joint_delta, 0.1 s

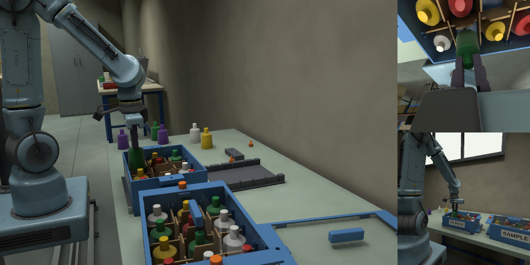R joints -25 -1 -37 138 -14 50 -25, 337 -62 145, 0 0 -100, 0 -100 0, 15. Torso joints 451. Base. Camera 253 -996 401, 27 93 -25, 95 -29 -4

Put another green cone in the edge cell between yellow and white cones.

R517555497535583407462485
